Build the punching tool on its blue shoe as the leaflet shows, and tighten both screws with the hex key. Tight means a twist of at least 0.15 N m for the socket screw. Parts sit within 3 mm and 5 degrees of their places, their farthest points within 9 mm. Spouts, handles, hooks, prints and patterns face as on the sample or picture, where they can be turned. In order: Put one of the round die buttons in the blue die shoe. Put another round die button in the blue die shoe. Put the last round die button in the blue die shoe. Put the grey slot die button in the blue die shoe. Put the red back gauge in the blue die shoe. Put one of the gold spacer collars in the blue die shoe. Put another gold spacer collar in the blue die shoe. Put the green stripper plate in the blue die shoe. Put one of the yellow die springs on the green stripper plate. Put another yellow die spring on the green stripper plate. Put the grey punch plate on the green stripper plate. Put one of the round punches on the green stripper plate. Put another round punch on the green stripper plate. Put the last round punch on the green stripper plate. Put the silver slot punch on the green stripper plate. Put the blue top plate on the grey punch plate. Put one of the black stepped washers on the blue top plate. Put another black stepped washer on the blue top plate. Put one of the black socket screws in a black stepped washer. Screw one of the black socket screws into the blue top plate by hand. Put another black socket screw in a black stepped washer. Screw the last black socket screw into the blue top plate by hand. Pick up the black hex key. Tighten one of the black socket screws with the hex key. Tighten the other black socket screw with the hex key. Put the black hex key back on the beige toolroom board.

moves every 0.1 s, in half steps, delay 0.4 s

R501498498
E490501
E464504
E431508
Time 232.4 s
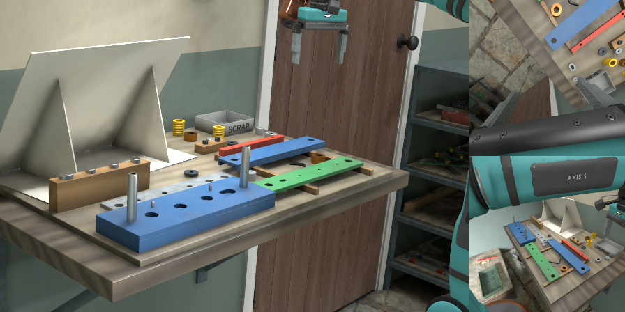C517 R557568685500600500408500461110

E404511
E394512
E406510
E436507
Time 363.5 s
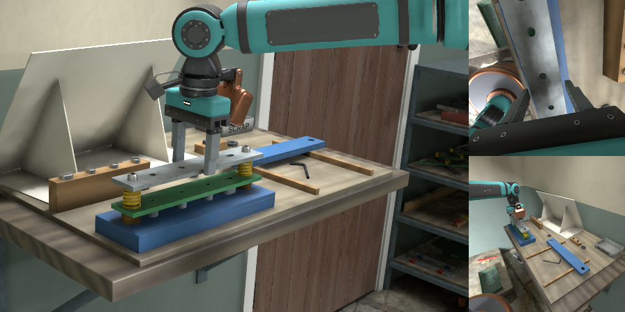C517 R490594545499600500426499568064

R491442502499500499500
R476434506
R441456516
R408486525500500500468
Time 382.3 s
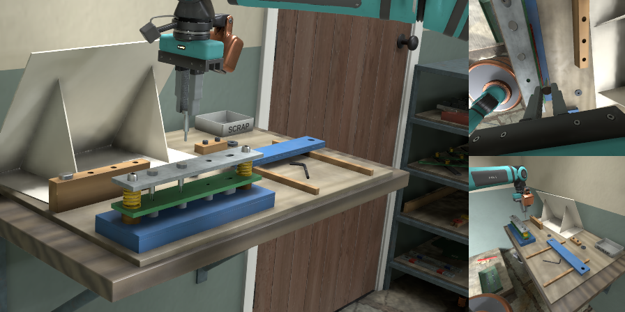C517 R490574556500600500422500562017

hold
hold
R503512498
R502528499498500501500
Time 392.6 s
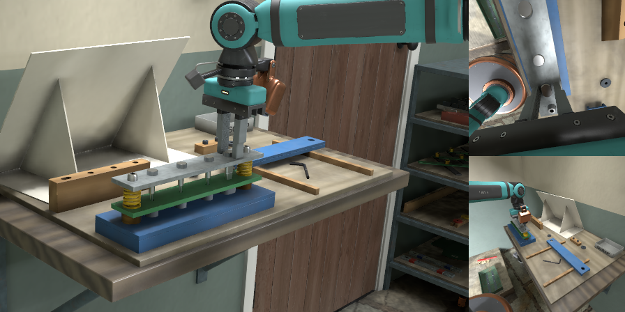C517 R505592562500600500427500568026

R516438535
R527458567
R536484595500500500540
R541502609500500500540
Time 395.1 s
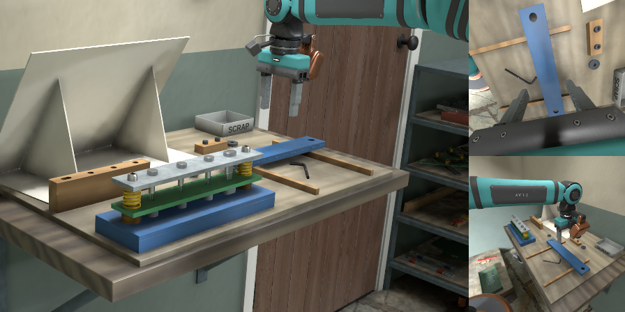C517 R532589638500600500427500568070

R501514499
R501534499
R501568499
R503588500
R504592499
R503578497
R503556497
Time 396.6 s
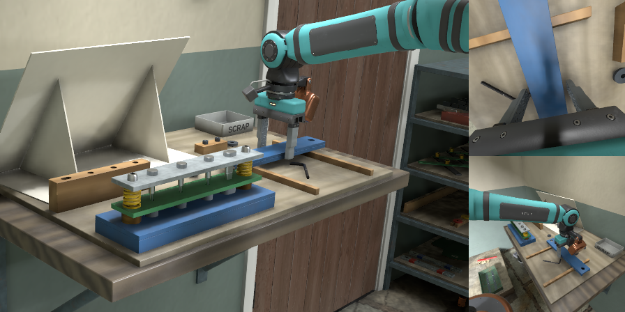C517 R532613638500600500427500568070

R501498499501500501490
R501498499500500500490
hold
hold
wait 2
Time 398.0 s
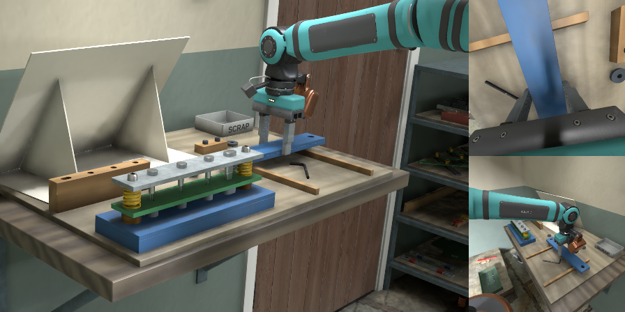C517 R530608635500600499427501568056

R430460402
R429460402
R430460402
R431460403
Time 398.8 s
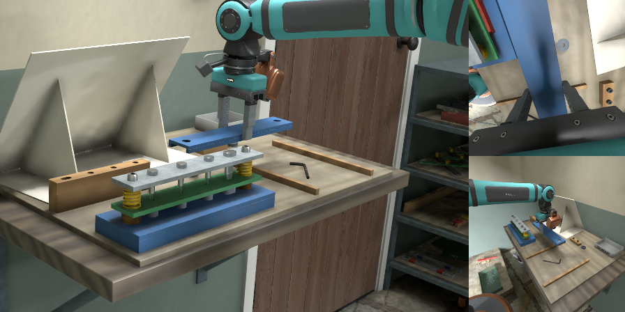C517 R504594601500600501427500568056

R430460402
R431464403
R435472407
R442484417
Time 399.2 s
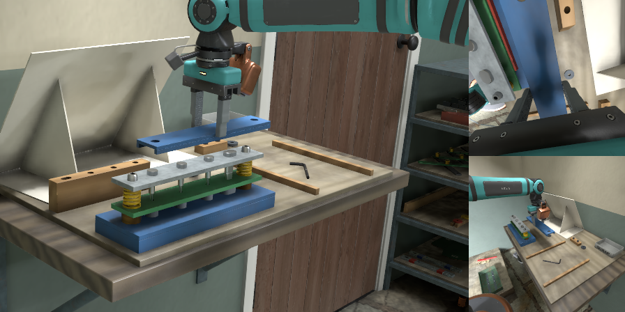C517 R491588583500600501427500568056

R459500442
R477510467
R493506487
hold
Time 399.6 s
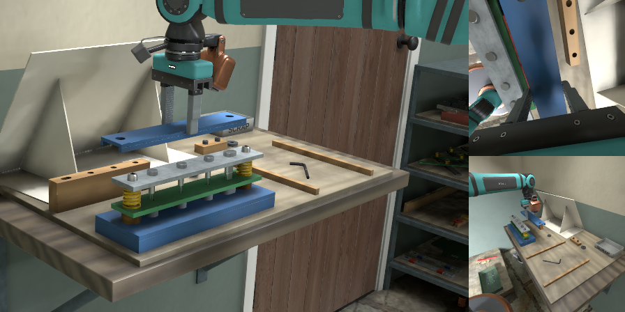C517 R479583565500600501427500568056

hold
hold
hold
hold
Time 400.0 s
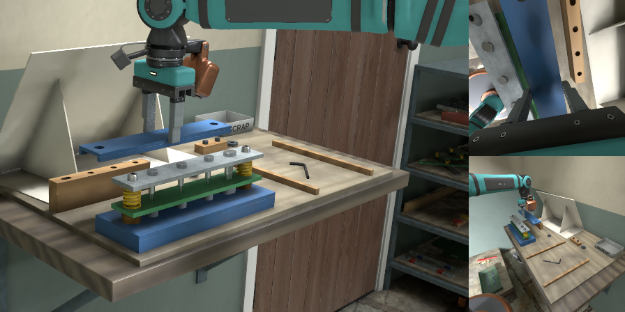C517 R474586559500600500427500568056

hold
R512492489
R523492478
R542494463
R557496450497500500500
R563496444
R560496444
R547498459
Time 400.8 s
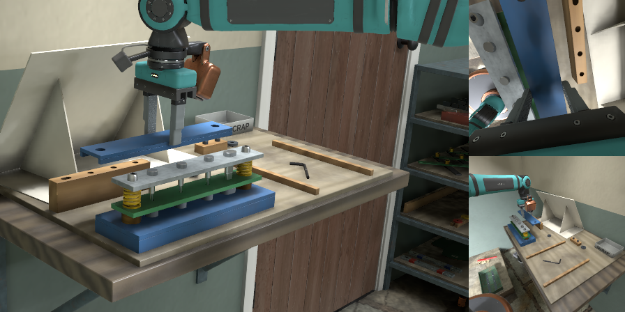C517 R476586557500600500427500568056

R531500471
R516500485
R509500495
R504498499
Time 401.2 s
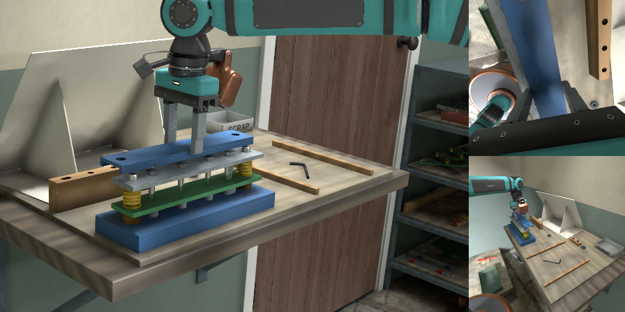C517 R487588547500600499427500568056

R503496500
R501496499
R501496499
R503498500
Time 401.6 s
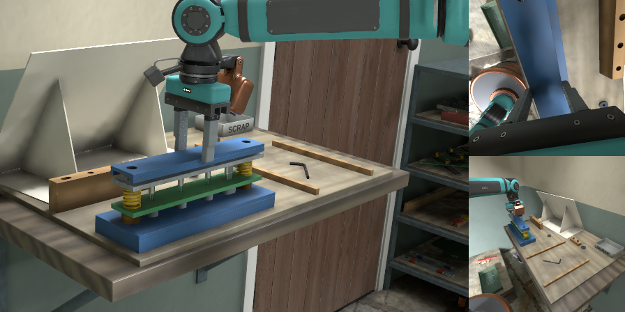C517 R490589545500600499427501568056

R503500500
hold
hold
R503506500500500500510
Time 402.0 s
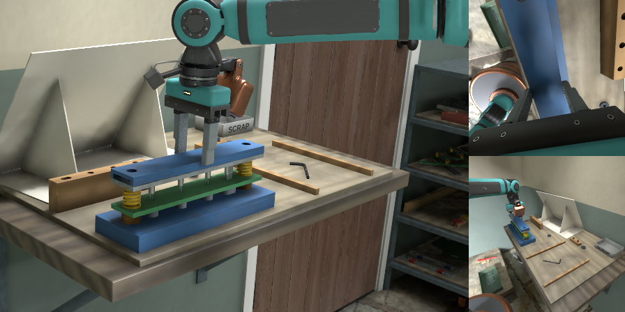C517 R490590545500600499427500568056

R501506499500500500508
hold
R503500497
R504496499
R504482499
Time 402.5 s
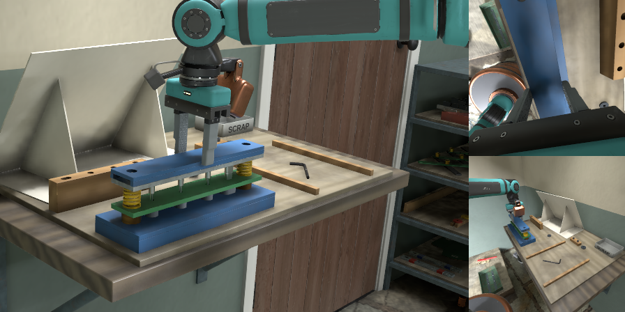C517 R490591545500600500427500568065

R503462500
R501440507
R502432523500502500500
R499452558500508500500
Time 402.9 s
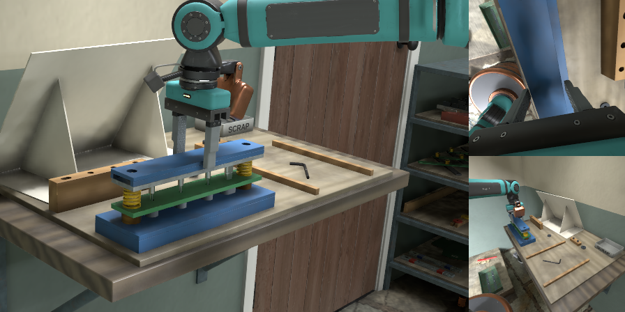C517 R490591545500600499427500568064

R497482593500512500480
R495510616500514500500
R497522623501516501500
R498526625503516500500
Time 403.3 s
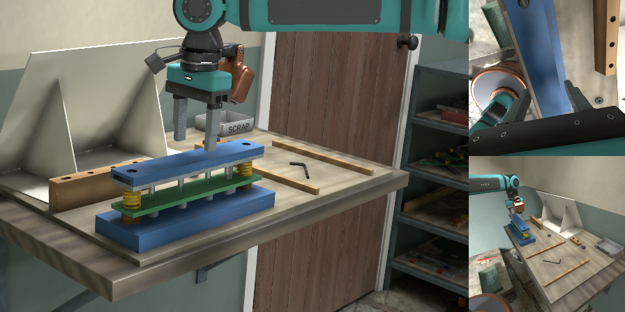C517 R490581548500600499427500569064

R498528625503516500500
R496530625503516500500
R497534624503518500500
R498552612501516498500
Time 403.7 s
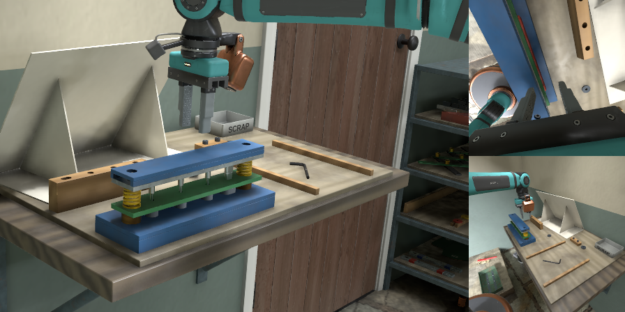C517 R488583569499600499434500575044

R498574592500512500500
R499592562502508501500
R500596536
R503578514
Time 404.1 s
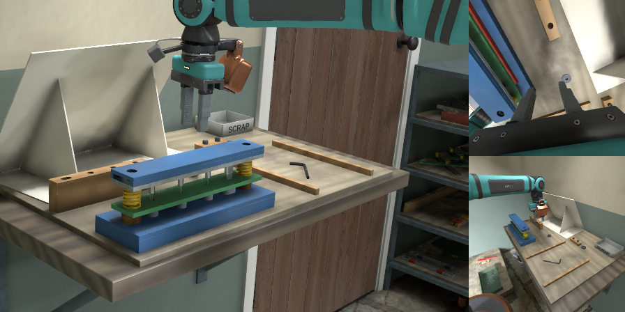C517 R487589592500600500443500582044

R502554504
R503526499
hold
hold
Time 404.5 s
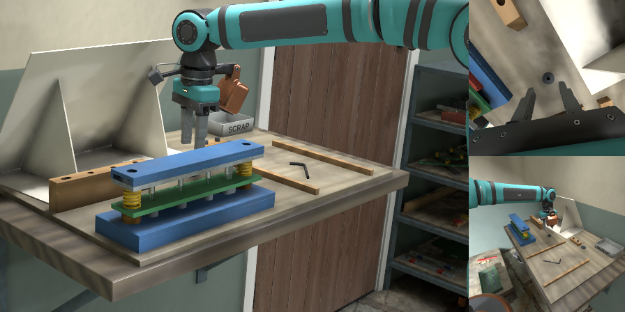C517 R487606603500600500446500584044

hold
R503508499
R501518498
R501524498
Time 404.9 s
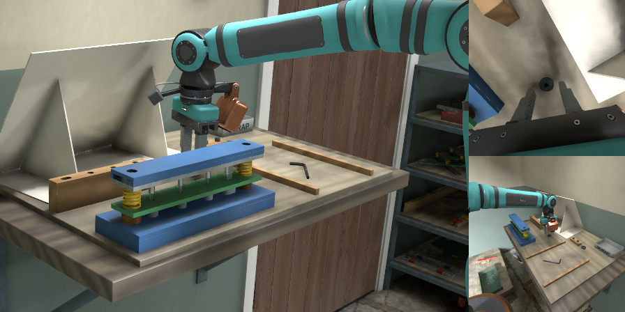C517 R487611603500600500446500584044

R502522497
R504514498
hold
hold
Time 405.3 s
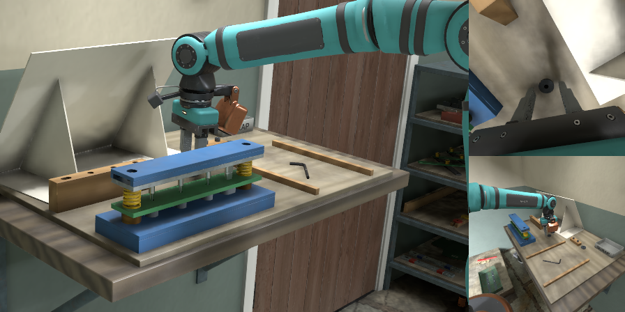C517 R487614603500600500446500584044

R503496499500502500460
R503496499500502500460
R503496499500500500466
hold
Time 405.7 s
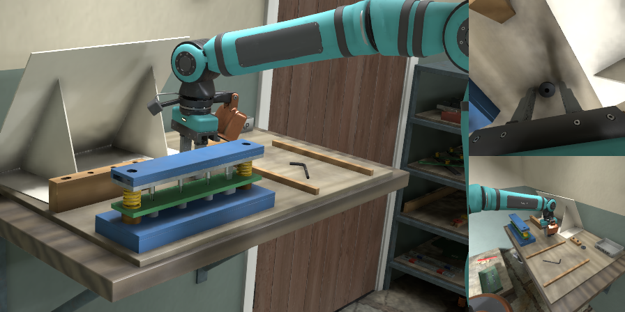C517 R487616603500600500446500584044

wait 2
R501482498
R500462493
R495436471500502500500
R490422444500504500500
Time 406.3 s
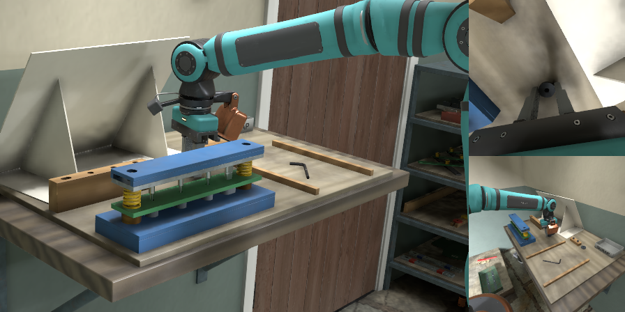C517 R487616603500600500447500585029

R483426414500504500500
R476438397500506500500
R475448387
R473450384499506502500
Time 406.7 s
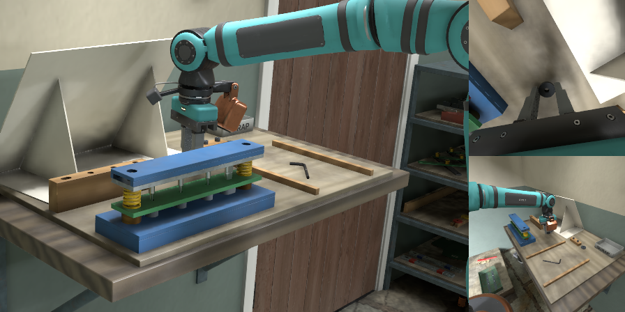C517 R486607598500600500448500585029

R474452381497506501500
R473454381497508501500
R473454383
R474452382499506502500
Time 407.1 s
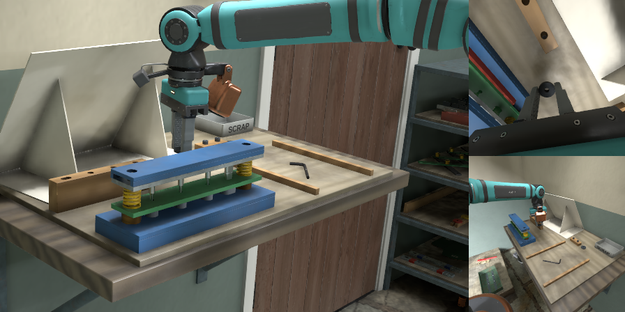C517 R481597579500600501451499587029

R475452383500506500500
R475454382498508499500
R474454382498506499500
R474456383497506501500
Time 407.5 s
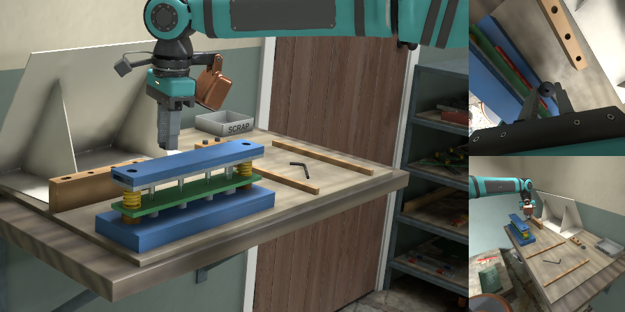C517 R476588557500600501454499589029

R475464387499506502500
R476476399499506502500
R484498427
R492512457498502499500
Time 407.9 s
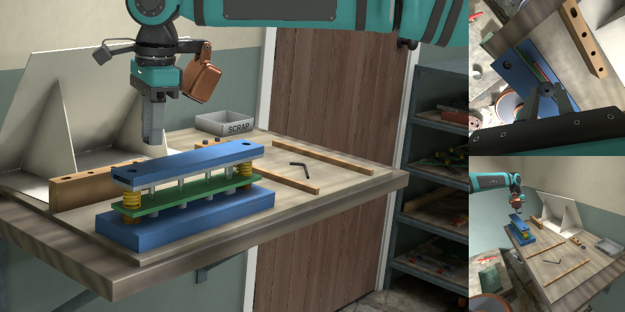C517 R471580536500600501458499591029

R499514482
hold
hold
hold
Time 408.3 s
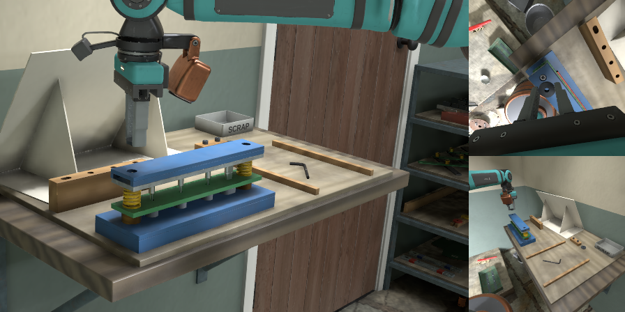C517 R467579521500600501461499592029

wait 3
R503514499
R503528499
R503538499
R503536499
R503526499
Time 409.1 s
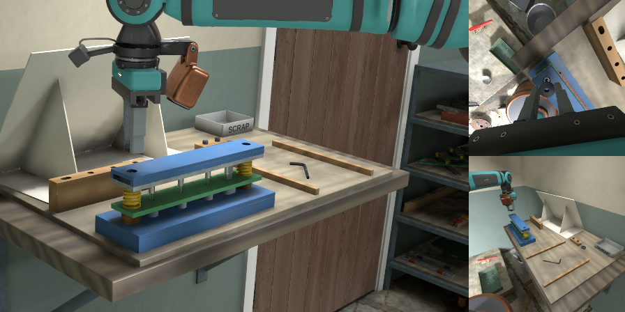C517 R467580520500600500461500592029

R503518499
R503508499
hold
R503504499500500500500
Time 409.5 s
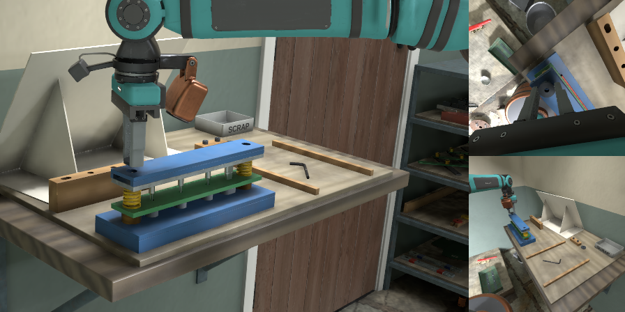C517 R467587520500600500461500592029

hold
hold
R501500498
hold
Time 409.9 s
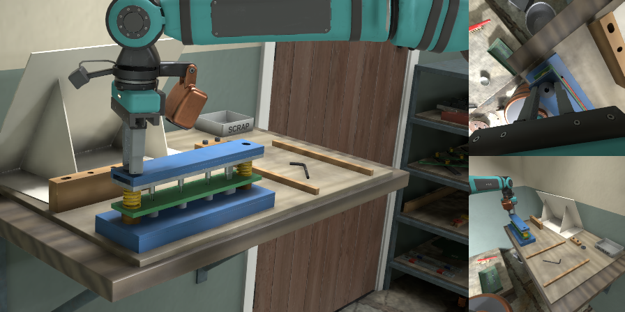C517 R467588520500600500461500592028

hold
R501500498
R503502499
hold
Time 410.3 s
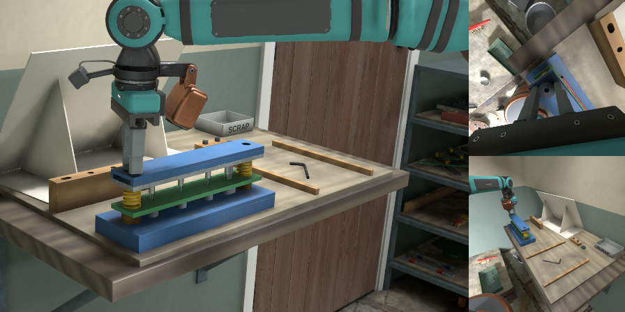C517 R466588520500600500461500592028

R504500500
hold
hold
R504498500
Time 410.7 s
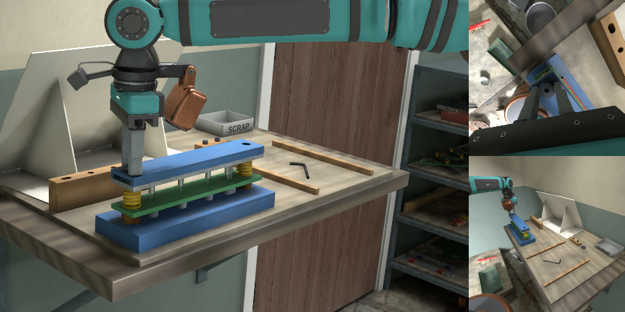C517 R466589520500600500461500592028

R503496499
hold
R503496499
hold
hold
hold
R503496499
hold
R503496499500500500510
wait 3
R503494499
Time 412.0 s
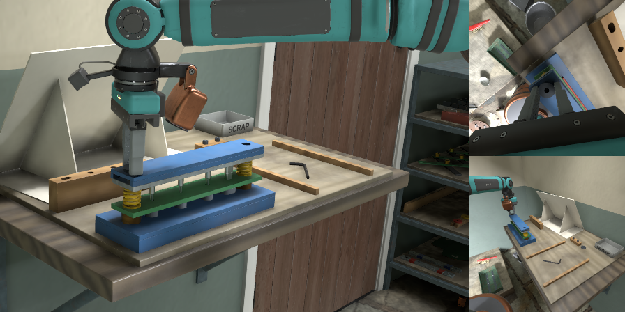C517 R467588520500600500461500592028

R504480500
R507464505
R517452531
R530452563500502500500
R541472593
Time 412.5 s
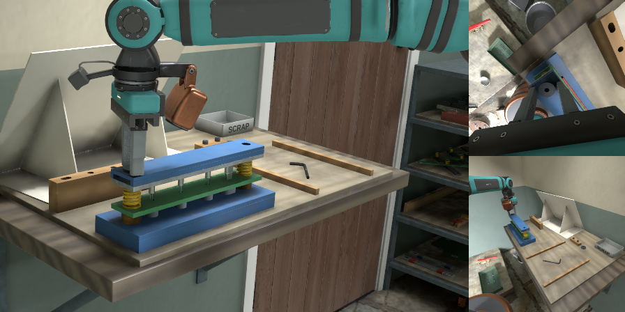C517 R467588520500600500461500592038

R548496609500502500506
R551514616500502500500
R552520616502504501500
R552522616
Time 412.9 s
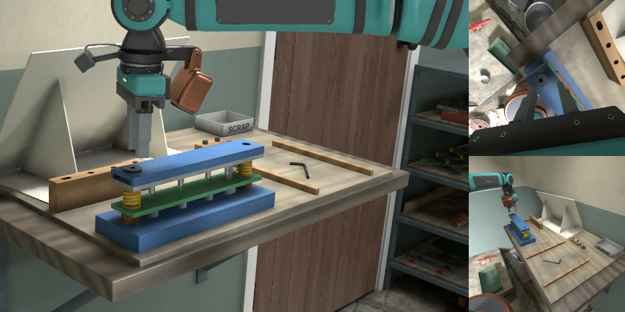C517 R470580528500600500462500592038

R552522618
R552522619502502501500
R552524619
R553522617501504498500
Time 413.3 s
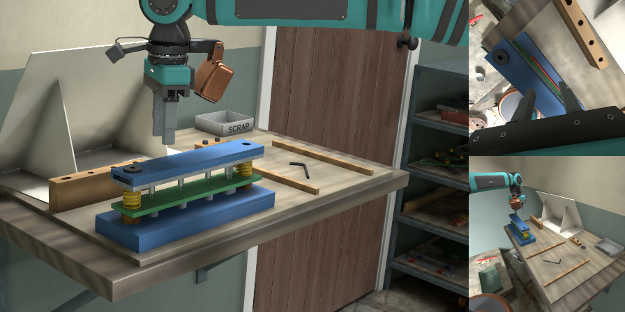C517 R479583549500600499463500593044

R553522619
R551522620503504499500
R549524621
R548524620502502501500
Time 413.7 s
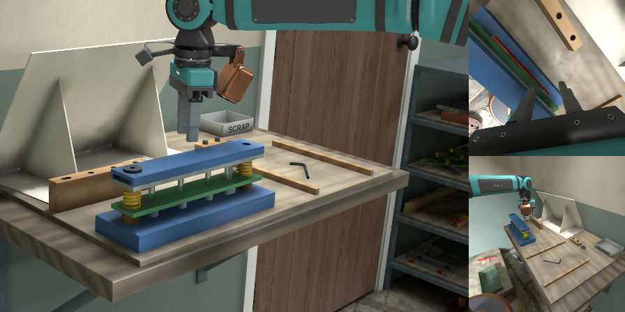C517 R488588571499600499464500593044

R544524620502502501500
R541524623
R539522624503504499500
R536522625
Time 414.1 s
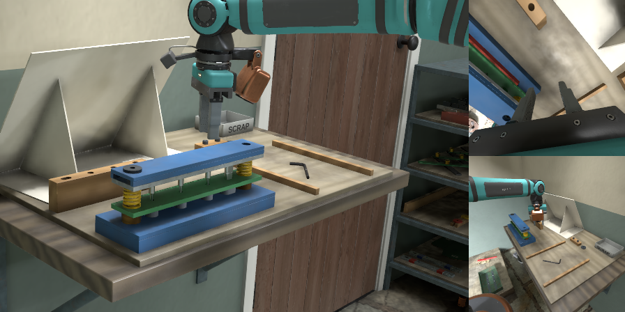C517 R497592593500600500466500594044

R531522625
R525522627502502501500
R518524628
R510524628502504501500
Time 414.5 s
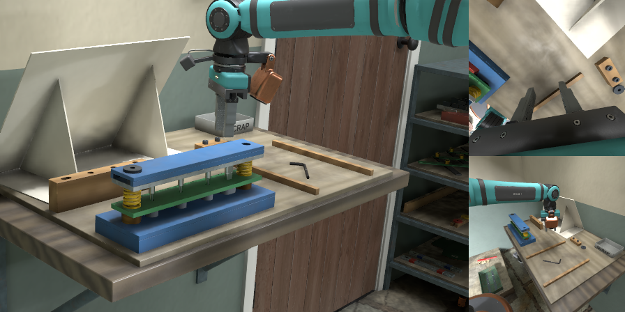C517 R504597616500600500467500595044

R504524628
R502530618
R501536603501502498500
R501538570
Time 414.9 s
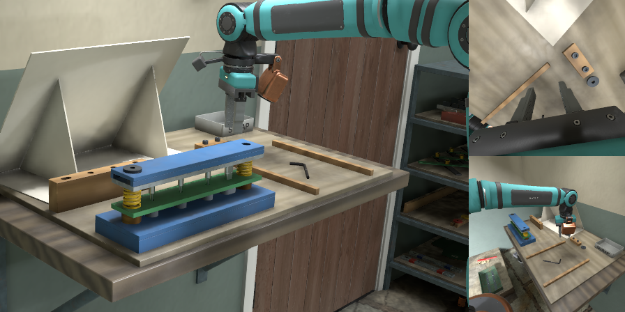C517 R508601639499600500469500595044

R501534538
R502520513
hold
hold
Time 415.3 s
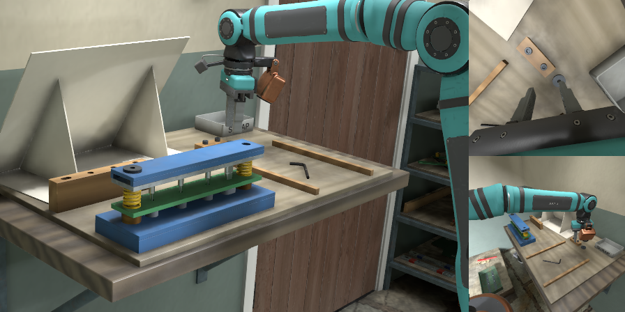C517 R508607661500600499470501595044

hold
R503508497
R501518496
R501524496
